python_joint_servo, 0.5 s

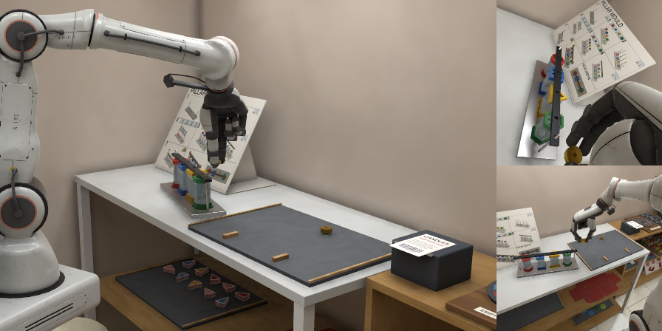R joints 42 -1 104 15 79 -104, 498 -214 968, 0 -1 -100, 89 46 0, 19, tips 21 44 176, 33 86 178, 8 84 178, -15 60 80, -31 59 73. Torso joints 340. Base. Camera -880 -1125 1350, 84 49 -24, 51 -86 0
arm.servo_j([0.726, -0.022, 1.820, 0.260, 1.377, -1.806])
arm.gripper.move(0.019)
arm.move_thumb(0.021, 0.044, 0.176)
arm.move_index(0.033, 0.086, 0.178)
arm.move_middle(0.008, 0.084, 0.178)
arm.move_ring(-0.015, 0.060, 0.080)
arm.move_little(-0.031, 0.059, 0.073)
torso.move(0.340)
base.move(0.000, 0.000, 0.000)

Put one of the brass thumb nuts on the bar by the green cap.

arm.servo_j([0.692, 0.106, 1.676, 0.160, 1.650, -2.162])
arm.gripper.move(0.004)
arm.move_thumb(0.022, 0.054, 0.174)
arm.move_index(0.033, 0.081, 0.176)
arm.move_middle(0.009, 0.081, 0.176)
arm.move_ring(-0.015, 0.061, 0.080)
